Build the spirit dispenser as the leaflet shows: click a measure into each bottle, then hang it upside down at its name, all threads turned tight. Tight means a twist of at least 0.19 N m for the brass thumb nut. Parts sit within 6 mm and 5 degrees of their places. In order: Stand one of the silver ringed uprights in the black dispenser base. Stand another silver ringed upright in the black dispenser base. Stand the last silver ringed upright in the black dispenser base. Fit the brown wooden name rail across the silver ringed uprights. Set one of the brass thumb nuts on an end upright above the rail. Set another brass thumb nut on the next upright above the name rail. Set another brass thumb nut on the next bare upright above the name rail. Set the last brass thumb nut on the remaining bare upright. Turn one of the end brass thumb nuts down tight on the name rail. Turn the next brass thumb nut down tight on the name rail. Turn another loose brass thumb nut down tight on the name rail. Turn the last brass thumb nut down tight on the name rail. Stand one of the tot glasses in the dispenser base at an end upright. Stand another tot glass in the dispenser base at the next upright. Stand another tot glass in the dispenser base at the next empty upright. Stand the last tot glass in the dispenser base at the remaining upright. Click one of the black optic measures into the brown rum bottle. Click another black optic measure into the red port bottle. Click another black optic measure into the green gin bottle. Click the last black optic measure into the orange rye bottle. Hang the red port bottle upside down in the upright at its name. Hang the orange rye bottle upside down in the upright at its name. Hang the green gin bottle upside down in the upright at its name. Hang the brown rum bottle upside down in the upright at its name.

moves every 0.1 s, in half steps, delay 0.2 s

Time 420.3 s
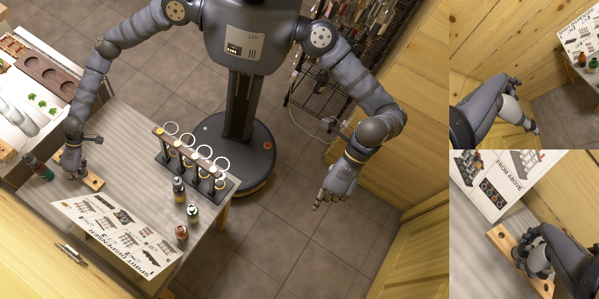C565 R374851390500600500468500405033t515522624i524570625m506571625r490540566l479539559e411767478 L581740331500600500553500585072t515512623i515394624m506456574r490460566l479461560e641743390

Rt501511498i499496499m500496499
Rt503534488i498485496m499485494r500500497l500501498
Rt505544481i497480493m499480492l501500497
Rt505541482r500500497l501500497
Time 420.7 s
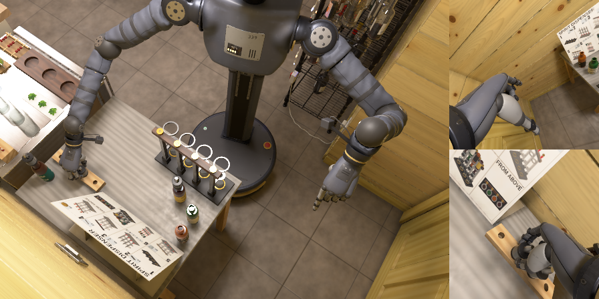C565 R374851390500600500468500405030t515524624i524568625m506570625r490540566l479539559e411767478 L581740331500600500553500585072t515512623i515394624m506456574r490460566l479461560e641743390

Rt505541481i497478492m499478491r500500497l501500498
Rr500500497l500500498
Rl500500498
Rr500500497l500500498
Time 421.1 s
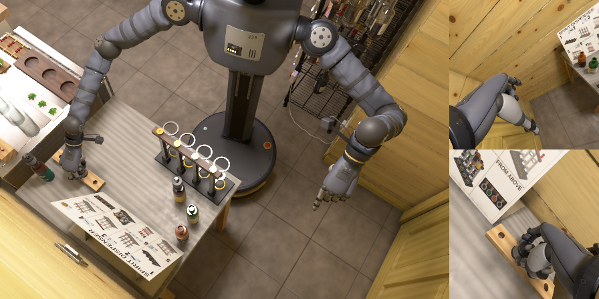C565 R374851390500600500468500405027t515527624i524568625m505569625r490540562l479539556e411767478 L581740331500600500553500585072t515512623i515394624m506456574r490460566l479461560e641743390

hold
Rt504540481r500501497l500501498
hold
hold
Ri497477492r500501499l500501499
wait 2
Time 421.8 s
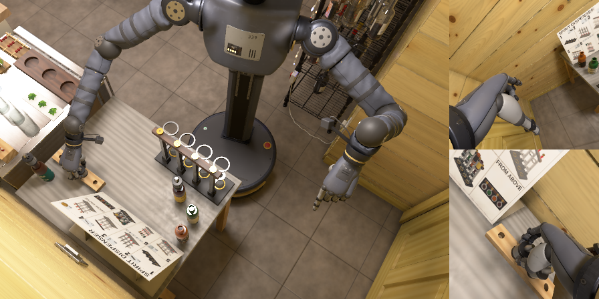C565 R374851390500600500468500405027t515527624i524568625m505569625r490541557l479540552e411767478 L581740331500600500553500585072t515512623i515394624m506456574r490460566l479461560e641743390

Ri496478492l502497503
hold
hold
Rr499501499
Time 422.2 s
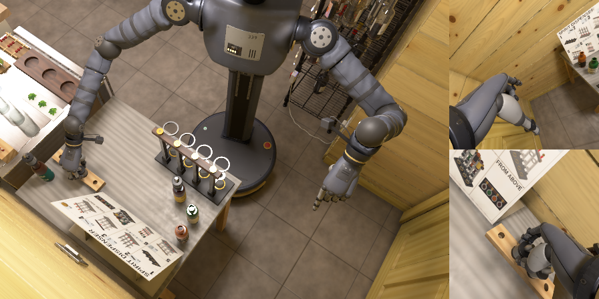C565 R374851390500600500468500405027t515526624i524567625m505569625r490541557l479540552e411767478 L581740331500600500553500585072t515512623i515394624m506456574r490460566l479461560e641743390

hold
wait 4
R500490500
R502478499e487482509
R510460496500496500500
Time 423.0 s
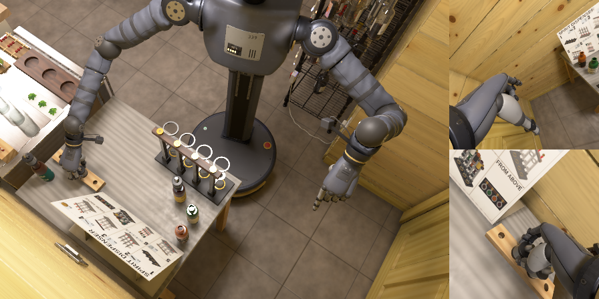C565 R374850390500600500468500405027t515526624i523568625m505569625r490542557l479538554e411767478 L581740331500600500553500585072t515512623i515394624m506456574r490460566l479461560e641743390

R524448489500490500500
R549446476500484500500
R572452464501482502500
R585460455501480502500
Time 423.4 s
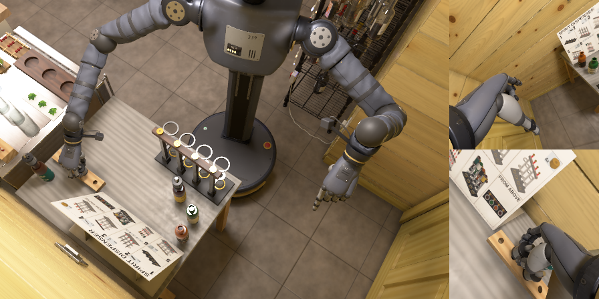C565 R378841389499600500473500404027t515526624i523568625m505569625r490542557l479538554e408762481 L581740331500600500553500585072t515512623i515394624m506456574r490460566l479461560e641743390

R592468451501482502500
R596474450501482502500
R596476450501482502500
R595474452501484502500
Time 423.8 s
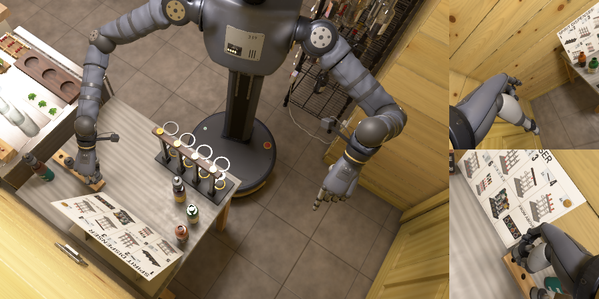C565 R397833379497600501487501401027t515526624i523568625m505569625r490542557l479538554e408762479 L581740331500600500553500585072t515512623i515394624m506456574r490460566l479461560e641743390

R595472452500484500500
R596472453502484499500
R597472455502484499500
R595470456500486500500
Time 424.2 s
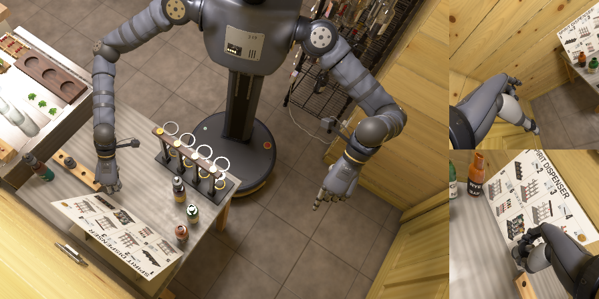C565 R418827368497600501500501400027t515526624i523568625m505569625r490542557l479538554e411766471 L581740331500600500553500585072t515512623i515394624m506456574r490460566l479461560e641743390

R596470458500486500500
R597468459499484498500
R597468462499484498500
R595466463499486498500e528504444
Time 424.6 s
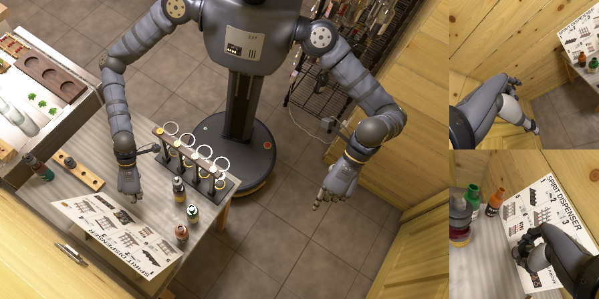C565 R440821358497600501511502401027t515526624i523568625m505569625r490542557l479538554e416770460 L581740331500600500553500585072t515512623i515394624m506456574r490460566l479461560e641743390

R599466465499486498500e532502442
R600468467497484499500e537502443
R599470470497484499500
R596478477499484498500
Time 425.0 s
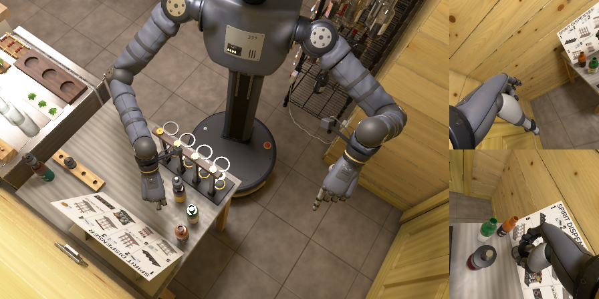C565 R462814350497600500523501403027t515526624i523568625m505569625r490542557l479538554e423771448 L581740331500600500553500585072t515512623i515394624m506456574r490460566l479461560e641743390

R590486481498484497500
R568498488499486498500
R541504493499490498500
R518506498
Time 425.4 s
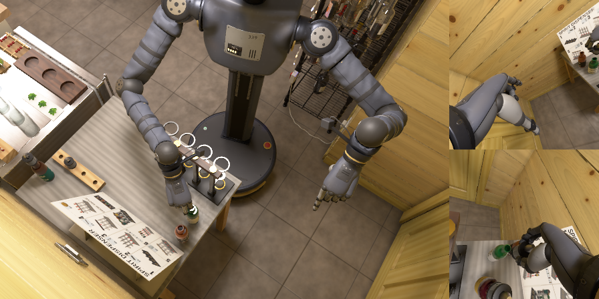C565 R482809345499600498535499406027t515526624i523568625m505569625r490542557l479538554e432772437 L581740331500600500553500585072t515512623i515394624m506456574r490460566l479461560e641743390

hold
hold
hold
hold
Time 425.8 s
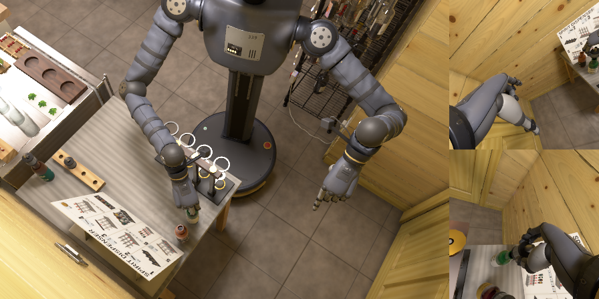C565 R486810344499600498537499407027t515526624i523568625m505569625r490542557l479538554e435773435 L581740331500600500553500585072t515512623i515394624m506456574r490460566l479461560e641743390

R499506503
R500512504502500499500
R499514503
R500514500
R500514500
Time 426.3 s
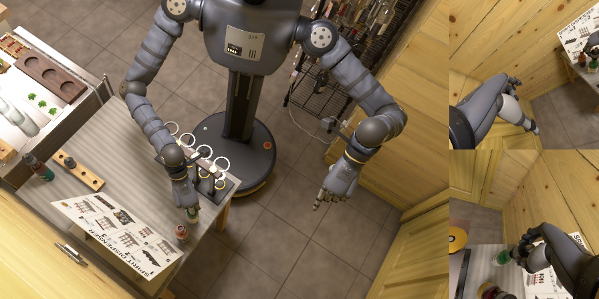C565 R486812345499600499537499407027t515526624i523568625m505569625r490542557l479538554e435774435 L581740331500600500553500585072t515512623i515394624m506456574r490460566l479461560e641743390

R500514500
hold
hold
R498500501
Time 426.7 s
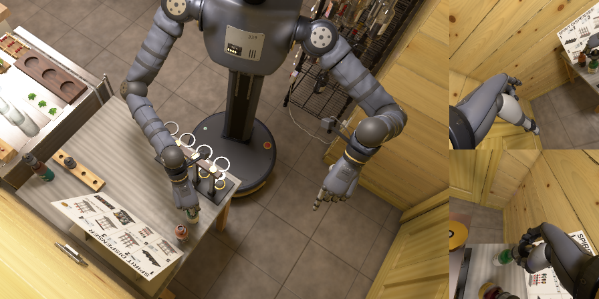C565 R486815345500600499537499407027t515526624i523568625m505569625r490542557l479538554e436775436 L581740331500600500553500585072t515512623i515394624m506456574r490460566l479461560e641743390

hold
hold
hold
R500514500
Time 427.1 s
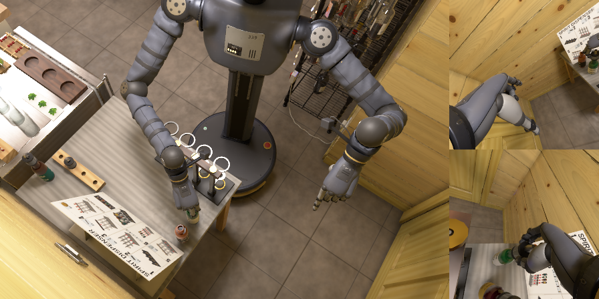C565 R486815345500600499537499407027t515526624i523568625m505569625r490542557l479538554e436775436 L581740331500600500553500585072t515512623i515394624m506456574r490460566l479461560e641743390

R500526500
R501530502
R498536504
R495536503
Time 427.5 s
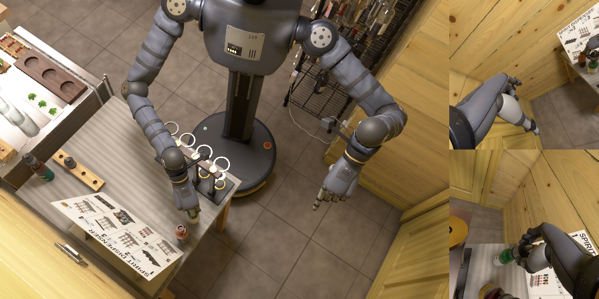C565 R486817344500600498537498407027t515527624i523568625m505569625r490542557l479538554e437775436 L581740332500600500553500585072t515512623i515394624m506456574r490460566l479461560e641743390

hold
hold
R492526503t502522493i499489497m500489496l499500500
R492516503t500501500i500500501m500500501l500500501
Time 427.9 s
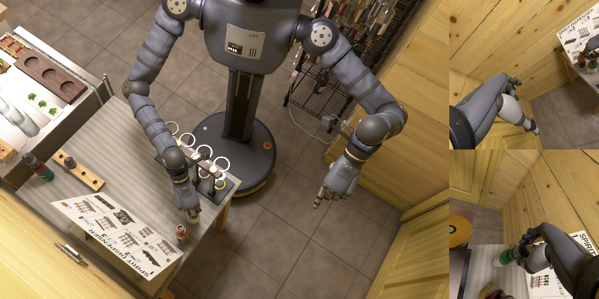C565 R487818344500600497537497407027t515526624i523567625m505569625r490542557l479538554e437776436 L581740332500600500553500585072t515512623i515394624m506456574r490460566l479461560e641743390

R494508502t500499500i500501500m500501500l501500500
R495502503t500497500i500502500m500502500l501500500
R497496502t500497499i499503499m500503499
Rt500491500i500508500m500508500r500499502l500500501
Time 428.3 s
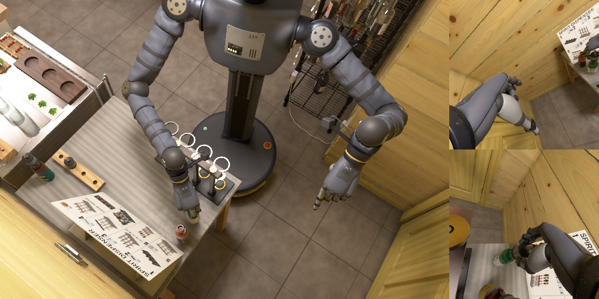C565 R486818344500600499537499407030t515525624i524569626m504570625r490542557l479538555e437776436 L581740332500600500553500585072t515512623i515394624m506456574r490460566l479461560e641743390

Rt500490500i500512500m501511500r500499504l500501503
Rt500493501i500511500m501506501
Ri500503500m502501501r500499506l501500502
Ri500498500m501498500l501500502
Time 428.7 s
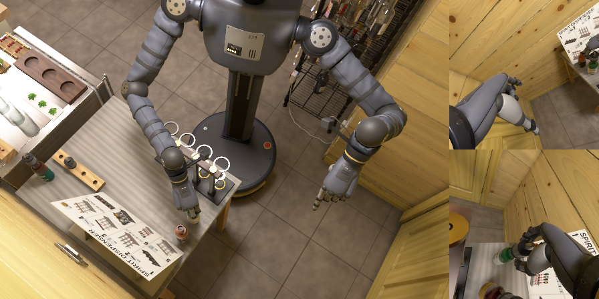C565 R486817345500600499537499407046t515517624i524577625m505578625r490541558l479538555e436775436 L581740332500600500553500585072t515512623i515394624m506456574r490460566l479461560e641743390

Rt500501500i500496500r500499505
Rr500500502
R501498502r500500502l500501501
R501488502
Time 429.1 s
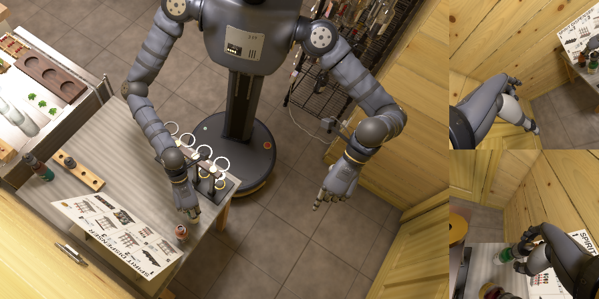C565 R486817345500600499537499407050t515514624i524580625m506579625r490540564l479538558e436775436 L581740331500600500553500585072t515512623i515394624m506456574r490460566l479461560e641743390

R500474500
R499454498
R497438502
R484436508500504500500
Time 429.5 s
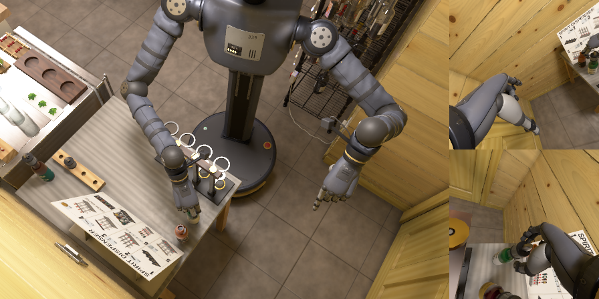C565 R486815345500600499537499407049t515515624i524579625m506578625r490540566l479539559e436775436 L581740331500600500553500585072t515512623i515394624m506456574r490460566l479461560e641743390

R465446515502510499500
R436468526504514500500
R414492536504516500500
R403514541504516500500e447490558
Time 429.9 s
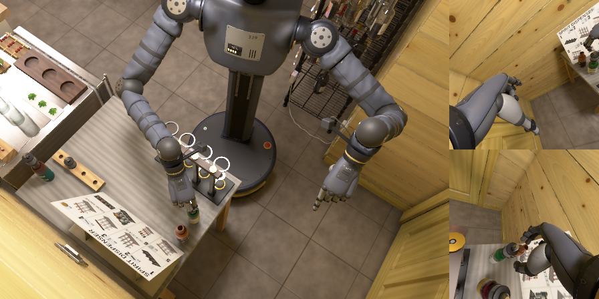C565 R482802346500600499534499406049t515515624i524579625m506579625r490540566l479539559e432771436 L581740331500600500553500585072t515512623i515394624m506456574r490460566l479461560e641743390

R401524542504516500500e450488563
R404526542504514500500
R405528541504512500500
R405530541504512500500
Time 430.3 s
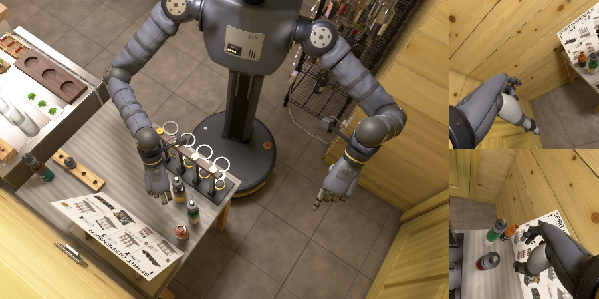C565 R461803355500600502522502402049t515515624i524579625m506579625r490540566l479539559e421768448 L581740331500600500553500585072t515512623i515394624m506456574r490460566l479461560e641743390

R403530541503514501500
R403530541503514501500
R404530542503514501500
R404528542501514502500
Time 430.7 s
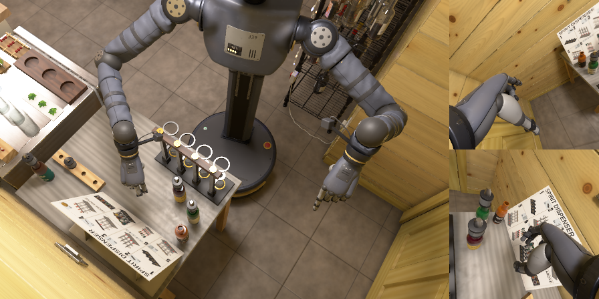C565 R440809364501600505512505401049t515515624i524579625m506579625r490540566l479539559e413766462 L581740331500600500553500585072t515512623i515394624m506456574r490460566l479461560e641743390

R405528544500512500500
R404526542500514500500
R404526542499514503500
R403526545499514503500
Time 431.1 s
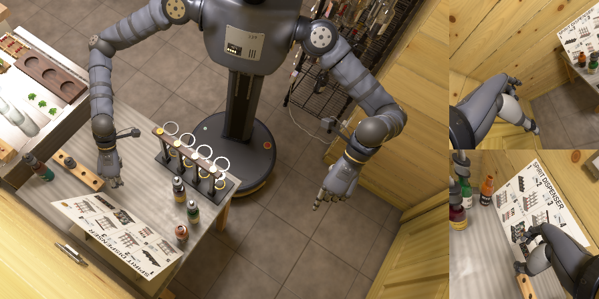C565 R418816374501600506502506400049t515515624i524579625m506579625r490540566l479539559e408761474 L581740331500600500553500585072t515512623i515394624m506456574r490460566l479461560e641743390

R403524545498514501500
R403522545496516500500
R403520545497516502500
R403520545497516502500
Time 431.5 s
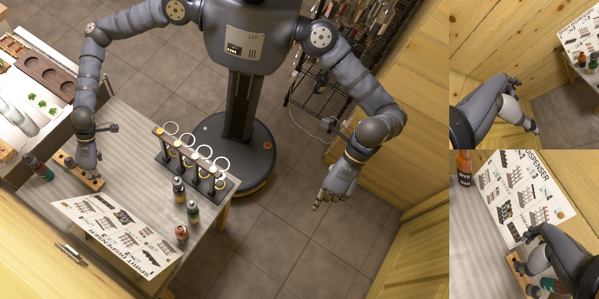C565 R397821383501600505491505401049t515515624i524579625m506579625r490540566l479539559e405756483 L581740331500600500553500585072t515512623i515394624m506456574r490460566l479461560e641743390

R405522544497516502500
R409526544497516502500
R418530538496516500500e500502500
R442528528497514499500e503510493
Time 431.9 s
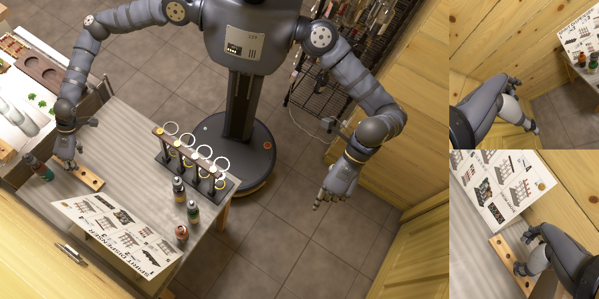C565 R375826393500600502478502402049t515515624i524579625m506579625r490540566l479539559e404754488 L581740331500600500553500585072t515512623i515394624m506456574r490460566l479461560e641743390

R466522517498510501500e504512495
R487514509
hold
hold
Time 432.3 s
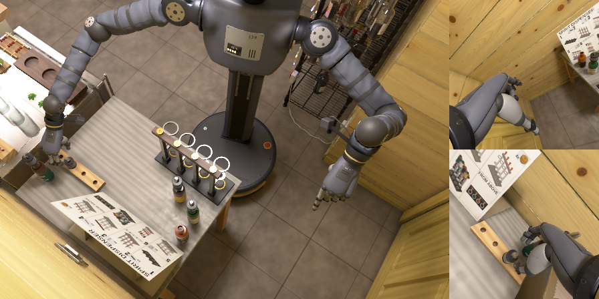C565 R362832400501600499468500405049t515515624i524579625m506579625r490540566l479539559e405755487 L580740331500600500553500585072t515512623i515394624m506456574r490460566l479461560e641743390

hold
hold
R500512500
R502526499
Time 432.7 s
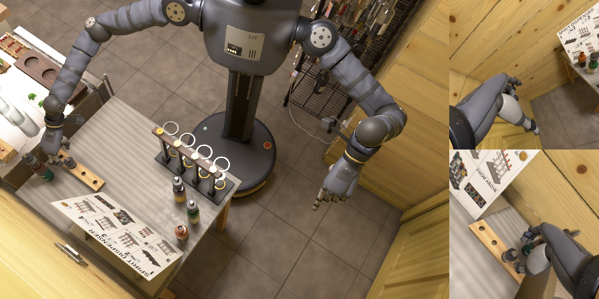C565 R361833400500600499468500405049t515515624i524579625m506579625r490540566l479539559e405756487 L581740331500600500553500585072t515512623i515394624m506456574r490460566l479461560e641743390

R502544499
R500560500501500502500
R501560497
R501550497
